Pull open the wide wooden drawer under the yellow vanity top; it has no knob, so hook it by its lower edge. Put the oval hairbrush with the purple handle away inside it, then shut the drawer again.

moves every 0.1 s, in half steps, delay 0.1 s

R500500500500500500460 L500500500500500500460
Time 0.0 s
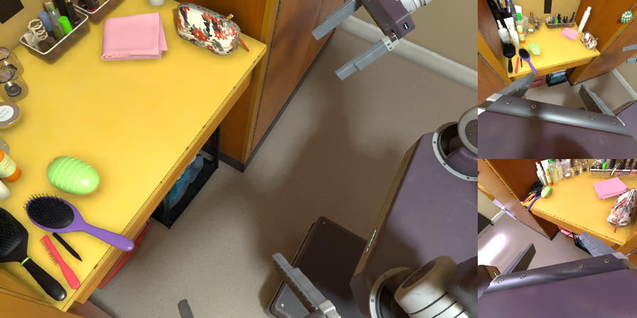C562 R552637384429565474475511596110e630567352 L504613271468566568590498543110e576568262

R493510505498500506460 L487502510500496500460
R484524513491500514460 L462508524502488501460
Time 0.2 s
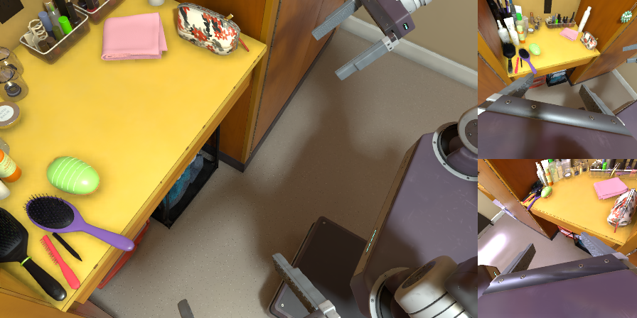C562 R552637385428564473474511596095e630567353 L503613271468566568590498544102e576568263

R474542522488502521460 L439516540502478504460
R466556532486506530460 L420522550502470504477
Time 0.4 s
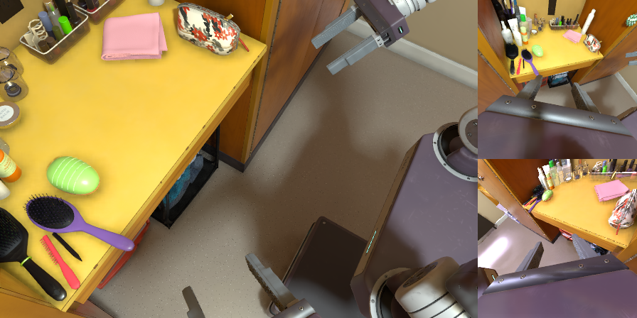C562 R550640386425559471474513596057e628568356 L499614274464565567588499548062e576568263

R464566538485508534460 L410522556505468504500
R465570539486510535470 L406522555505466504500
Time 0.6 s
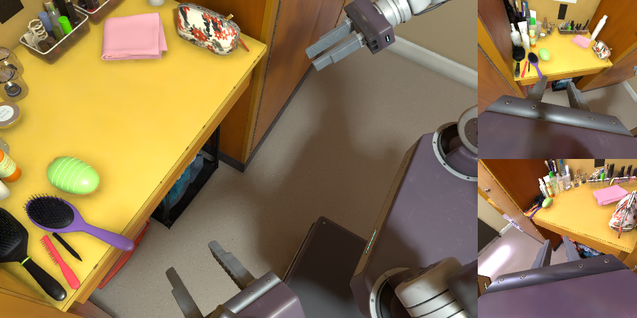C562 R546646389418548470474515595017e624570365 L490617279456564563582499558048e576568264

R464570535486510535500 L406524555503466505500
R465568530488508537500 L406524555503466505500
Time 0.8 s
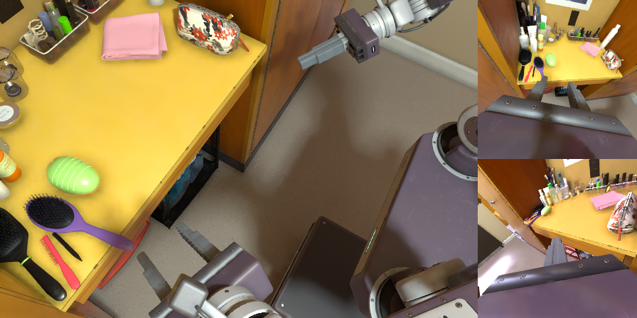C562 R542654393411536470475517595000e619575378 L480620285449563558574499567048e575568265

R464566525491508536500 L407522553505466507500
R465564520491510536500 L408524551504464508500
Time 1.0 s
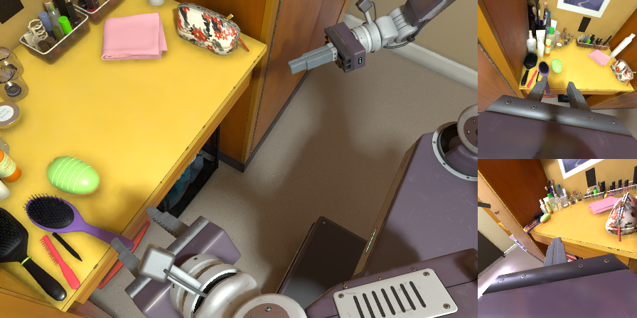C562 R538661396407522471475518595000e613585391 L470622291441561553566499575048e572568266

R466564519492514535500 L410524550504464508500
R465566523495518535500 L412524550505466509500
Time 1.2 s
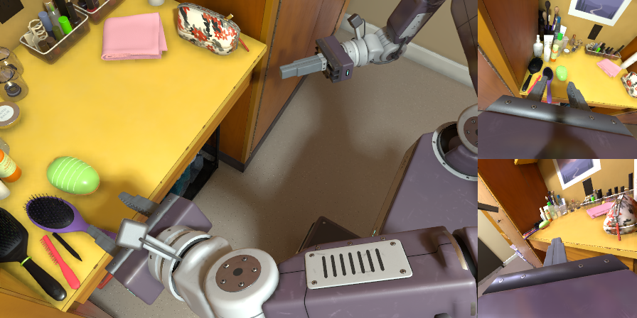C562 R534668399404509474476518595000e608597401 L460625297434559545556499583048e568569267

R464568528495520535500 L425520544505472509500
R466570529495522532500 L444516534504480508500
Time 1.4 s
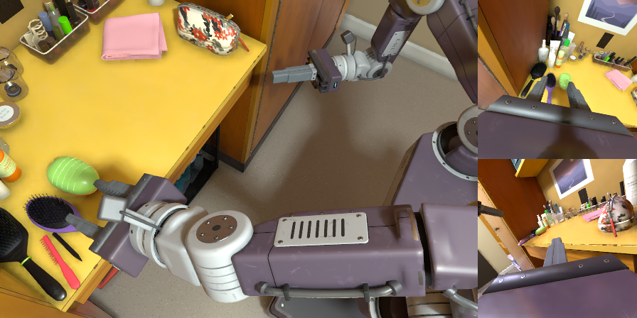C562 R530676401402497480480517596000e602611407 L451628302427557539546499589048e562570270

R470566524495524532500 L468506520503488505500
R472560518496524533500 L488498505502494504500
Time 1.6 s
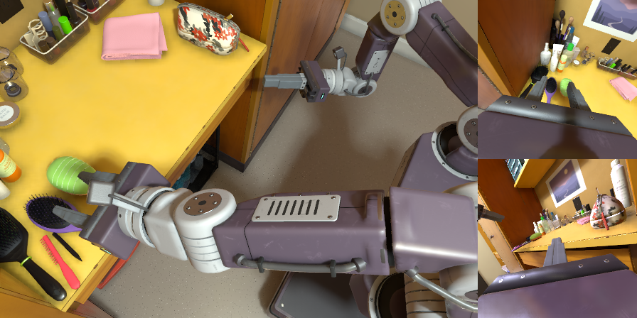C562 R527683405402485488486518597000e597626409 L445630305424555535541499591048e558572272

R477546509497518529500
R486530501498512522500
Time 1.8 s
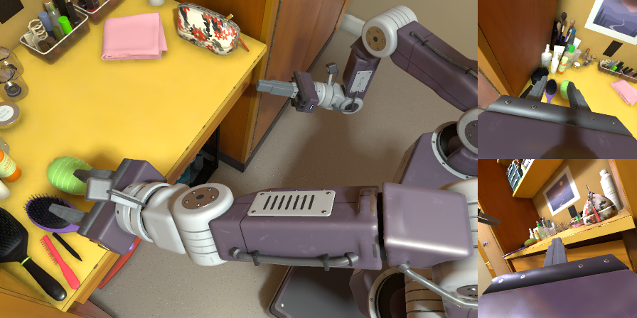C562 R524690407404474496491517598000e592641408 L444630306423554534540499592048e557573273

R494514498497508513500
hold
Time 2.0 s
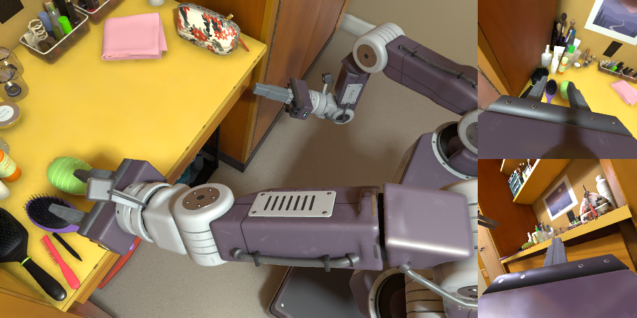C562 R522693407406467500493518598000e589650405 L444630306423554534540499592048e557573273

hold
L503498500
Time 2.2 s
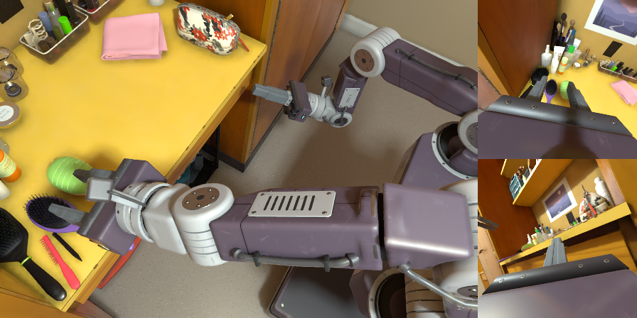C562 R522693406406466501494518598000e589652404 L444630306423554534540499592048e557573273

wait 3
R501496498
L503498497
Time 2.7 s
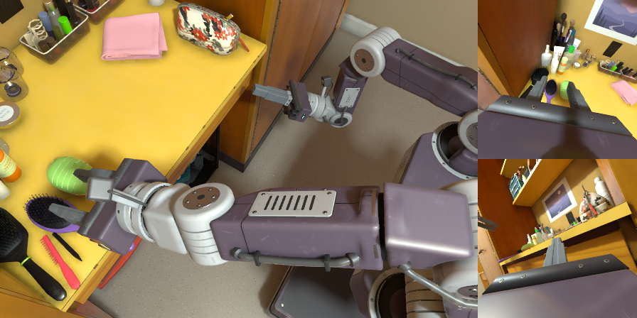C562 R522693406406466501494518598000e588652403 L445630306423554534540499592048e557573273

hold
hold
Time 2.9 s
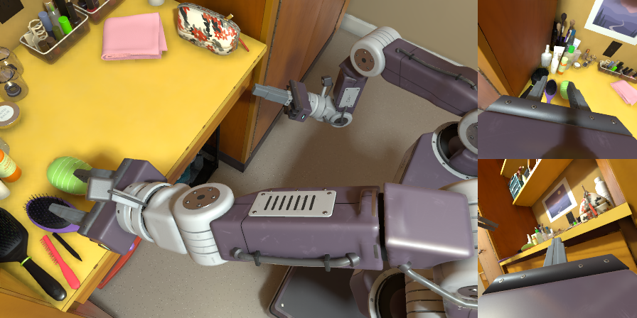C562 R522692406406466501494518598000e588652403 L445630306423554534540500592048e557573273

hold
R503502500 L501502498
R501510498e500514500 L501510498e499514502
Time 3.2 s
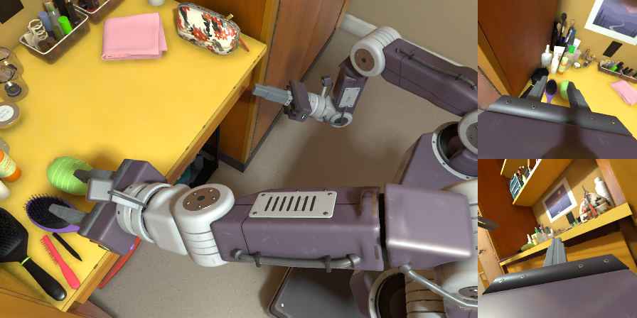C562 R522692406406466501494518598000e588652404 L445630306423554534540499592048e557573273

R501522498e500526500 L501522498e500528500
R500536500e500538500 L503536500e500540500
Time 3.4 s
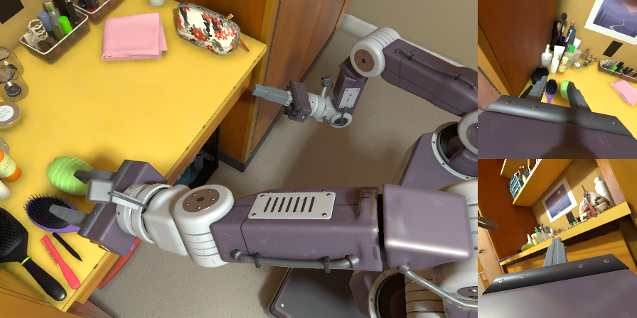C562 R522694406406466501494518598000e588653403 L445631305423554534540499592048e557573273

R502544501e500548500 L503546500e499544502
R503554500e501556498 L503554500e496546502
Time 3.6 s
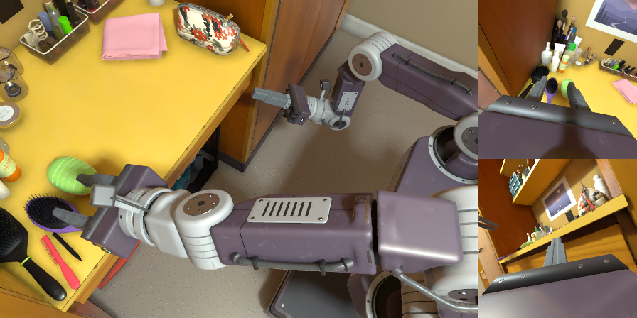C562 R522697406406466501494518598000e588657403 L445634305423554534540499592048e557577273

R501550498e501552498 L501550498e497544500
R501542498e498544499 L501542498e497542500
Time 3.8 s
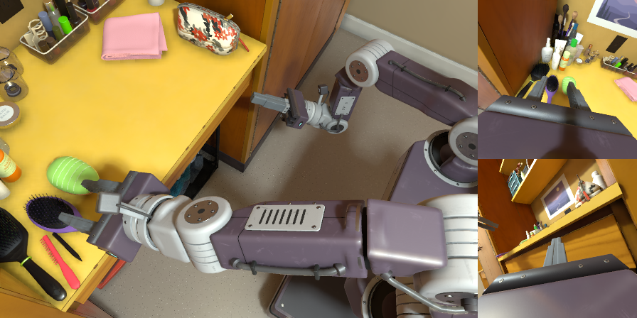C562 R522703407406466501494518598000e589663403 L445640306423554534540499592048e557582273

R501538498e500540500 L501538498e500542500
R501540498e500542500 L501540498e500542500
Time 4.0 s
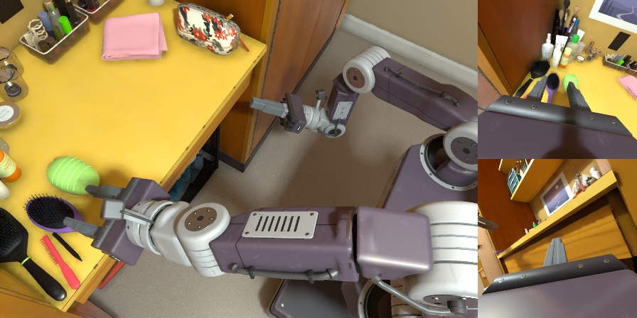C562 R522708406406466501494518598000e589668403 L444645306423554534540499592048e556587273

R500540500e500544500 L503542500e500542500
R500540500e500544500 L504542498e500542500
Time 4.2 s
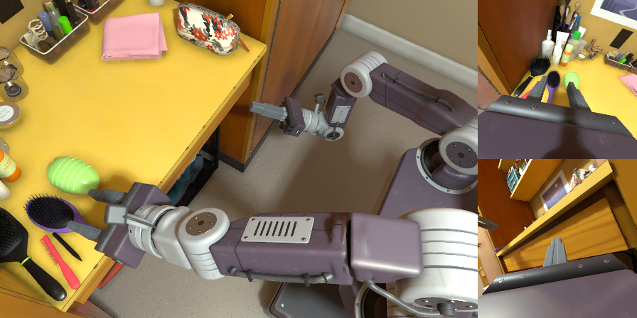C562 R522713406406466501494518598000e589672403 L444650306423554534540499592048e556591273

R501540498e500542500 L501540498e500542500
R503538500e500542500 L501538498e500542500
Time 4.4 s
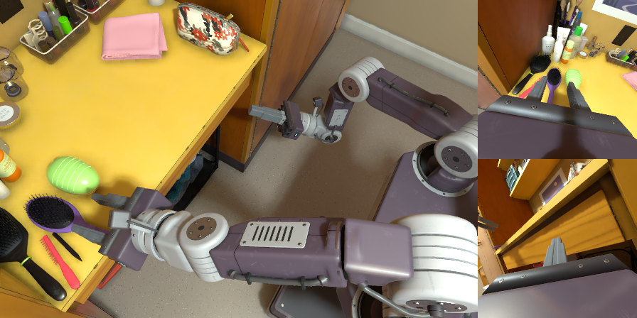C562 R522717406406466501494518598000e589677403 L445654306423554534540499592048e556596273

R503540500e500542500 L501540498e500542500
R501540498e500542500 L503540500e500542500
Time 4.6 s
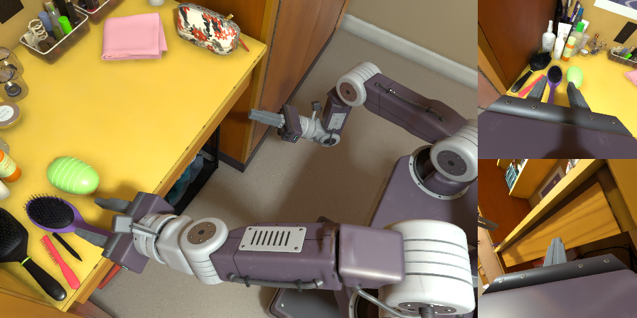C562 R522722406406466501494518598000e589681403 L445659306423554534540499592048e556600273

R500538500e500540500 L501538498e500542500
R500536500e500540500 L501538498e500542500
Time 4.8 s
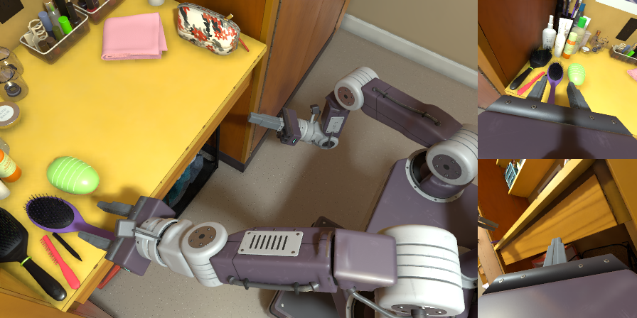C562 R522726406406466501494518598000e589686403 L445663306423554534540499592048e556605273

R501534498e499536502 L501534498e502542501
R501524498e499526502 L503524500e503536500
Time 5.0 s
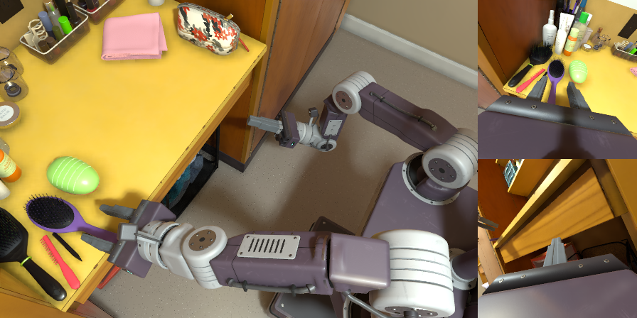C562 R522731406406466501494518598000e588692403 L445669305423554534540499592048e557611273

Le503520500
hold
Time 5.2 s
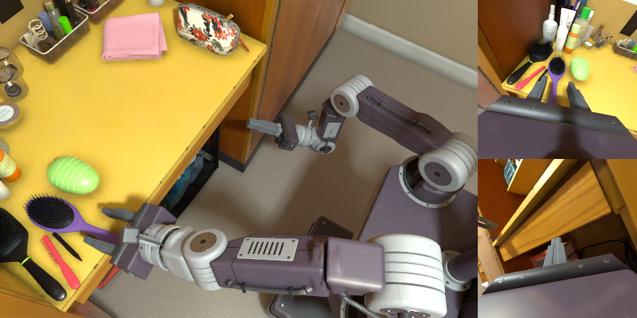C562 R522733406406466501494518598000e588693403 L445671306423554534540499592048e557613273

L501498498
hold
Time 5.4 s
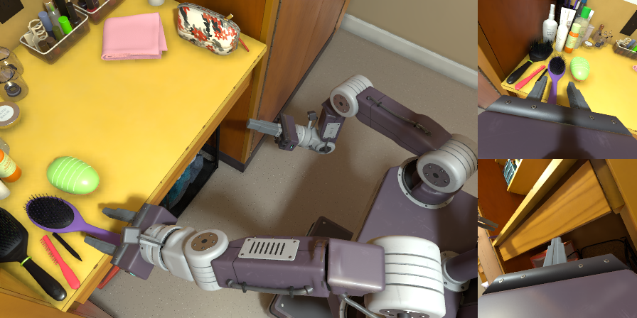C562 R522733406406466501494518598000e588693404 L445671306423554534540499592048e557614273

hold
hold
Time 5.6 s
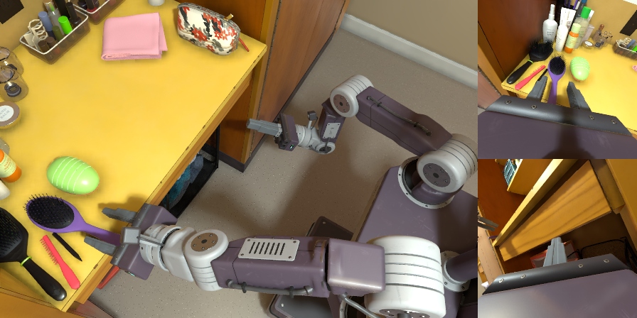C562 R522734406406466501494518598000e588693404 L445671305423554534540499592048e557614273

R477502515
R452506530
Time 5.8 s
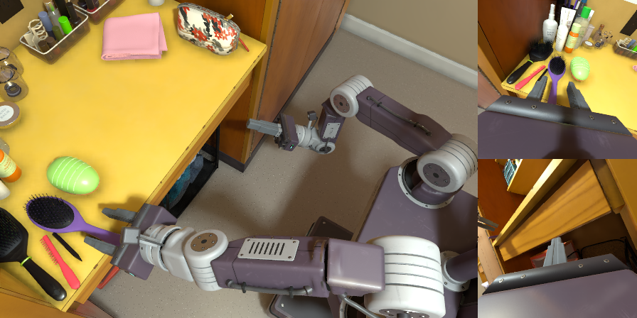C562 R522734407406466501494518598000e588693404 L445671305423554534540499592048e557614273

R429508545502502501500
R416508555
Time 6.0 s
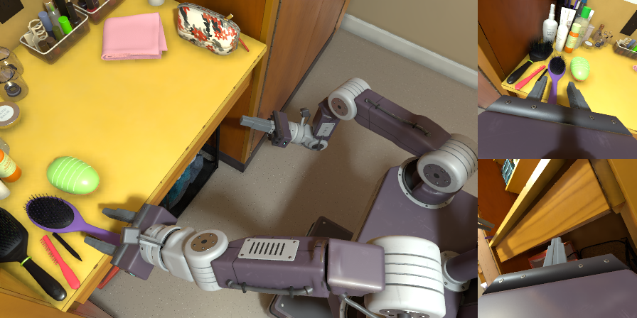C562 R515734411406465500494518598000e587695402 L445671305423554534540499592048e557614273

R409502557499502502500
R413494555
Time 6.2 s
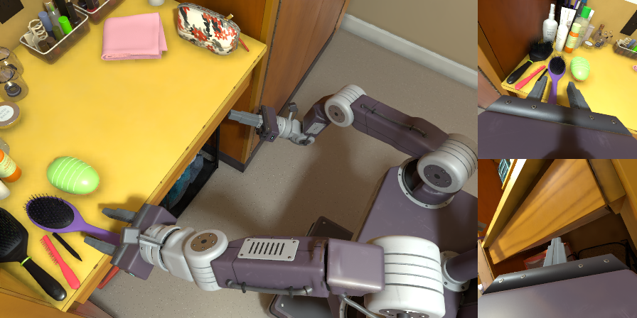C562 R503735418407464500494517598000e585702398 L445671306423554534540500592048e557614273

R433482543
R453472531498504499500
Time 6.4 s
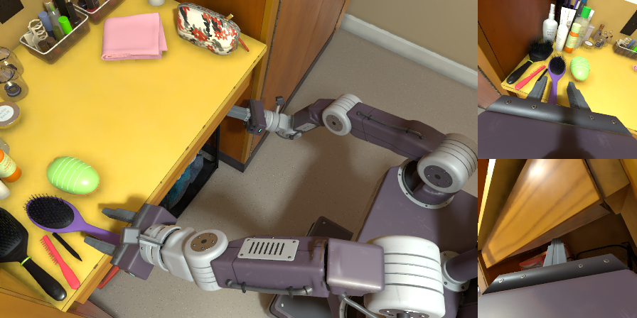C562 R497734422407464500493518598000e585705397 L445671306423554534540500592048e557614273

R469468521
R483470512
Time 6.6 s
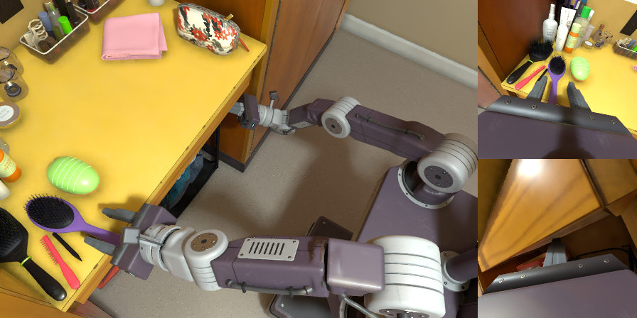C562 R493731425407464501494518598000e585707396 L445671305423554534540499592048e557614273

R504478498
R527488483500498500500
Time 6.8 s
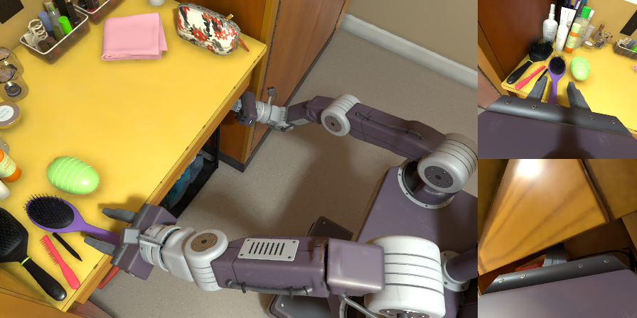C562 R492728425407464502495518598000e584702396 L445671305423554534540499592048e557614273

R545496470498494499500
R560494459497492500500
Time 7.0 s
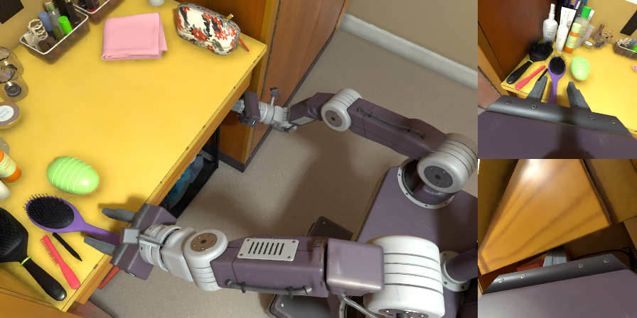C562 R494728424406465501494519598000e583700397 L444671306423554534540500592048e557614273

R571490452499492502500
R573490449499490502500
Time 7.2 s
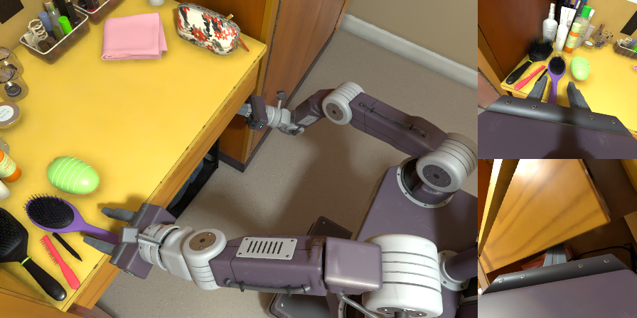C562 R501729419406465500492520598000e584695399 L444671306423554534540500592048e557614273

R572490450497488500500
R569490451498488499500
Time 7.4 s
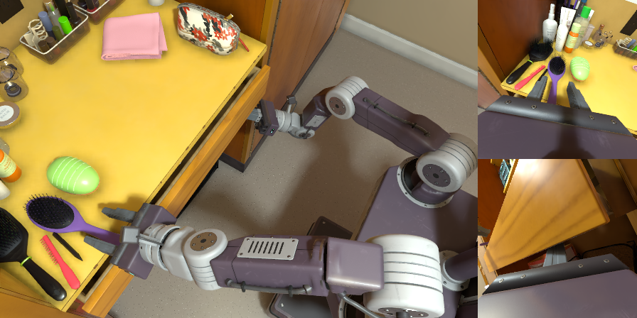C562 R508729414406465497489521597000e585692401 L444671306423554534540500592048e557614273

R568490452498490499500
R568490452497490497500
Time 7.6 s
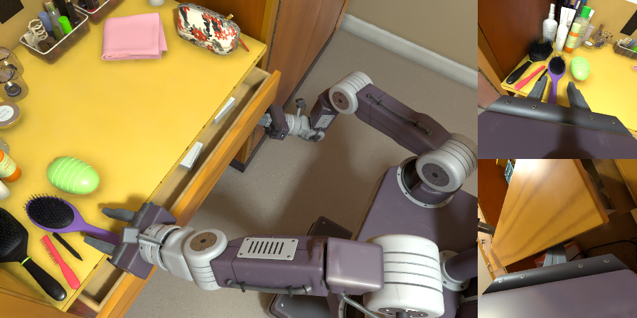C562 R516729409406466493485521597000e587690403 L444671306423554534540500592048e557614273

R569490451497490497500
R569490451497490497500
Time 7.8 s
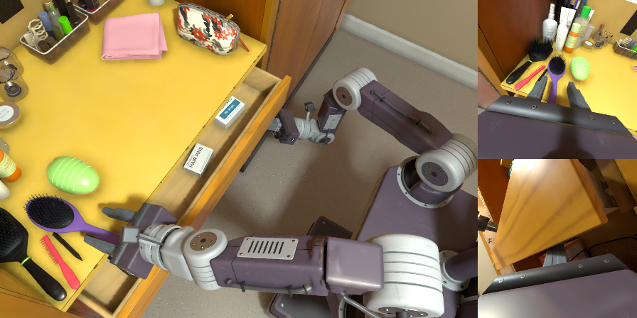C562 R523729405406467491483523596000e590688405 L444671306423554534540500592048e557614273

R569490451497488497500
R569492451497488497500
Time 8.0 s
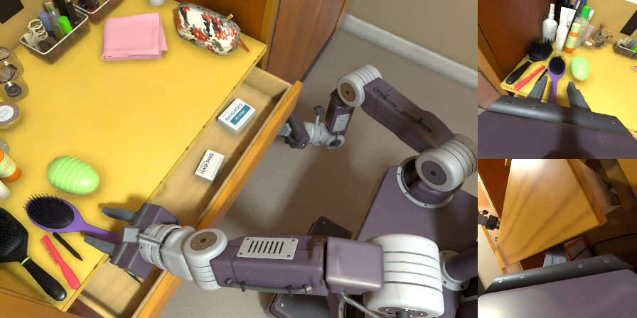C562 R530729400406467488480524595000e593688408 L444671306423554534540500592048e557614273

R569492451497490497500
R569492451495490496500
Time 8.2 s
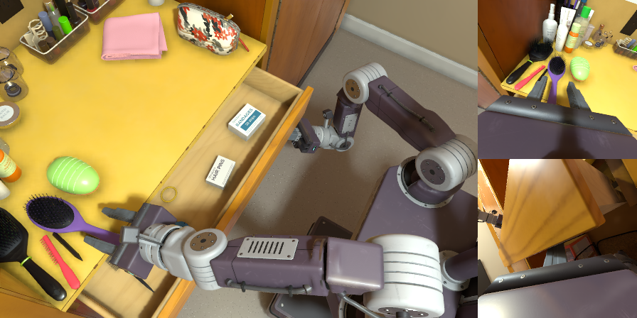C562 R537729395407467485476524594000e597688410 L444671306423554534540500592048e557614272

R568492449497488495500
R565492453498490496500
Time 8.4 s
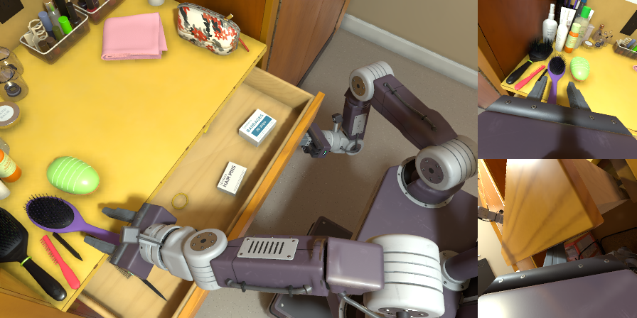C562 R546729389407468482473526593000e605689414 L444671306423554534540500592048e557614273

R556492458498490496500
R544492466497492497500
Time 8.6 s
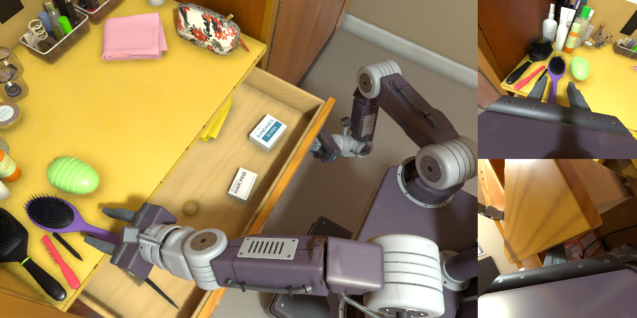C562 R551729386407468480471526592000e608689415 L445671306423554534540500592048e557614273

R525492479
R509492489
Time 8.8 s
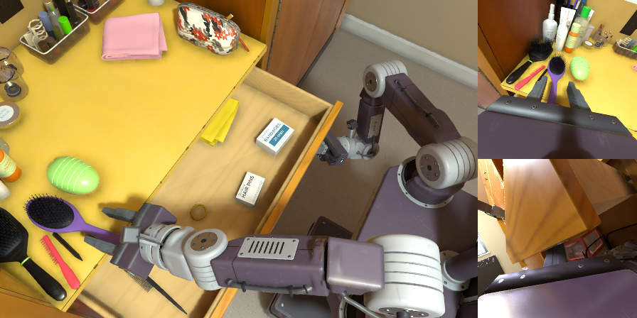C562 R555729383408468479469527591000e612690417 L445671306423554534540500592048e557614273

hold
hold
hold
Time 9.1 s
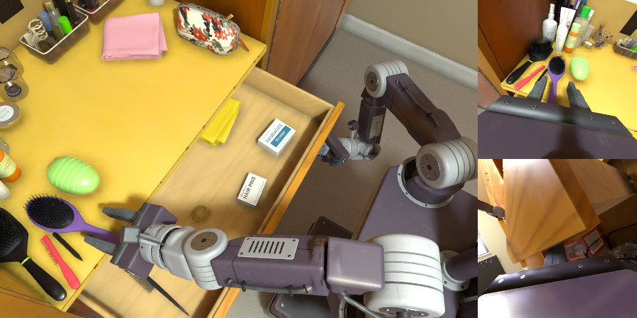C562 R555729383408468478469527591000e613691417 L445671306423554534540500592048e557614273

L490518500501498498496
L478538505500498497500
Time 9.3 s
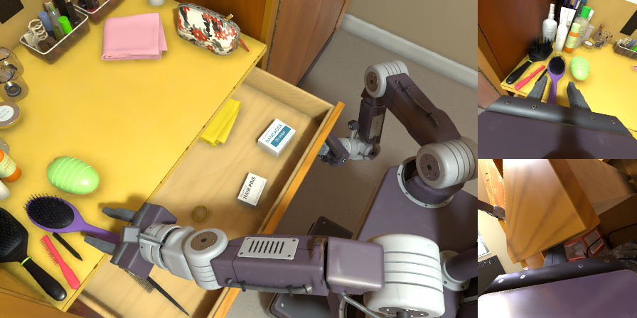C562 R555729383408468478469527591000e613691417 L444671306423554533539500592048e557614273

L472552506498498496500
L476554504498498496500
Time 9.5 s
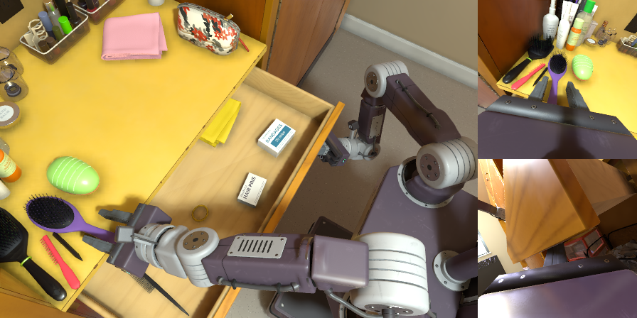C562 R556729383408468478469527591000e613691417 L441678307424556532539499592044e551617274

L485544503
L492528501498500499500
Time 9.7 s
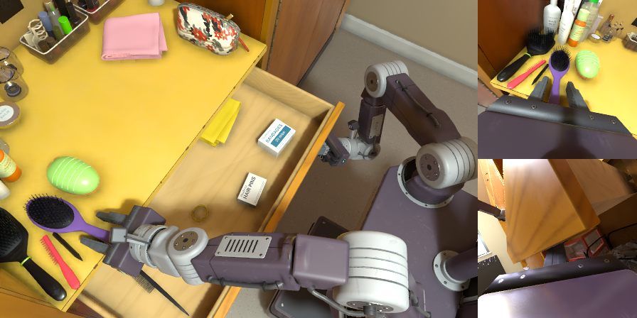C562 R556729383408468478469527591000e613691417 L439682308424557532538499592044e549618275

L498514499498500499500
L500506497
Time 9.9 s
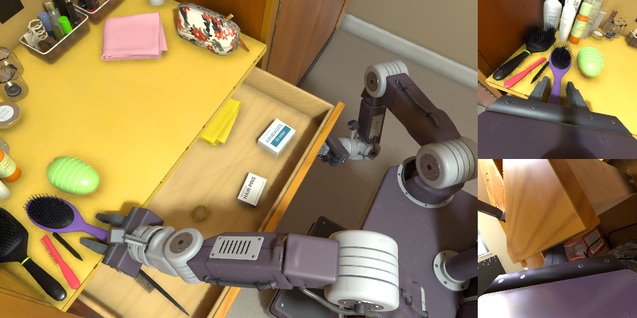C562 R556729383408468478469527591000e613691417 L438685308424557531538500592044e547619275

hold
hold
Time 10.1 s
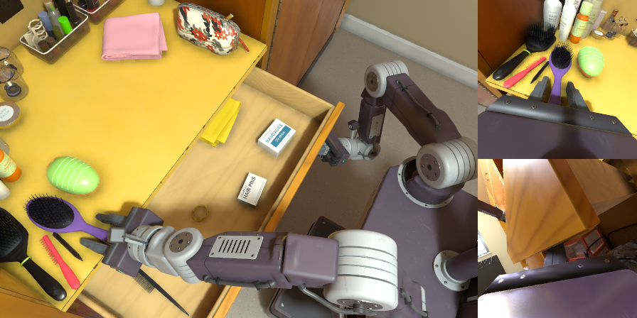C562 R556729383408468478469527591000e613691417 L438685308424557531538500592044e546619275

hold
L503502497501500498460
L501502498501500498460
